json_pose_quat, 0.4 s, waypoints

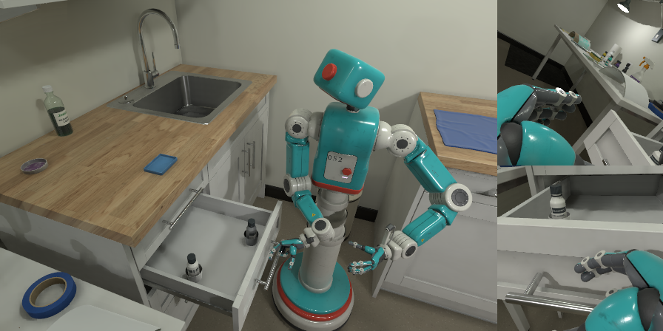R 358 -110 693, 80 -16 -58, -20 -98 0, 53, tips 10 -1 82, 15 63 83, 5 63 83, -7 27 43, -14 26 39. L 340 78 792, 10 -99 0, -99 -10 1, 63, tips 10 8 81, 14 -69 82, 3 -70 83, -8 -70 80, -19 -69 68. Camera 924 -5 1451, -77 -28 -58, -35 94 0
{"right": {"position": [0.358, -0.110, 0.693], "rotation": [0.047, 0.884, -0.089, 0.457], "gripper": 0.053, "thumb": [0.010, -0.001, 0.082], "index": [0.015, 0.063, 0.083], "middle": [0.005, 0.063, 0.083], "ring": [-0.007, 0.027, 0.043], "little": [-0.014, 0.026, 0.039]}, "left": {"position": [0.340, 0.078, 0.792], "rotation": [0.476, 0.528, -0.470, 0.523], "gripper": 0.063, "thumb": [0.010, 0.008, 0.081], "index": [0.014, -0.069, 0.082], "middle": [0.003, -0.070, 0.083], "ring": [-0.008, -0.070, 0.080], "little": [-0.019, -0.069, 0.068]}}

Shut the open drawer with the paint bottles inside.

{"right": {"position": [0.358, -0.127, 0.692], "rotation": [0.052, 0.883, -0.096, 0.457]}, "left": {"position": [0.340, 0.077, 0.792]}}
